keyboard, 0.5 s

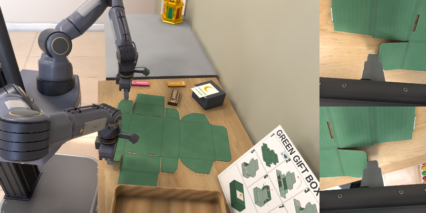R -111 803 613, 0 100 1, -6 1 -100, 0. L -88 803 984, 0 100 -1, -6 -1 -100, 0. Base. Camera 842, 6 65 76, 100 -9 0

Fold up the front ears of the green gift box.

R> f28 s10 L> d1 f28 w10
